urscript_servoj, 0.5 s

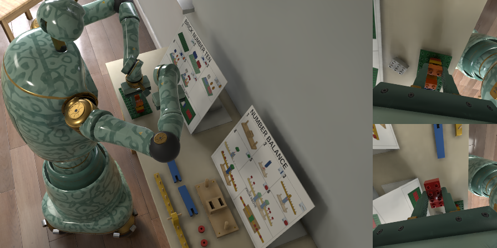R joints 123 60 -102 131 -112 106 -51, 402 -236 185, 0 0 -100, -100 5 0, 31. L joints 111 3 -108 116 113 -83 43, 343 -34 72, 0 -1 -100, -100 4 0, 31. Torso joints 225. Base. Camera 66 -1109 1374, 25 54 -80, 90 -44 -2
servoj([2.1536, 1.0426, -1.7783, 2.2853, -1.9624, 1.8485, -0.8819]) # right
rq_move(183) # right
servoj([1.9445, 0.0517, -1.8933, 2.0194, 1.9748, -1.4476, 0.7494]) # left
rq_move(184) # left
set_torso([0.225])
set_base([0.000, 0.000, 0.0000])

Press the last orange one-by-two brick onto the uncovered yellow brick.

servoj([2.1537, 1.0424, -1.7784, 2.2842, -1.9623, 1.8486, -0.8827]) # right
rq_move(255) # right
servoj([1.9330, 0.0484, -1.9023, 2.0152, 1.9578, -1.4415, 0.7503]) # left
rq_move(255) # left
set_base([0.000, 0.000, -0.0002])
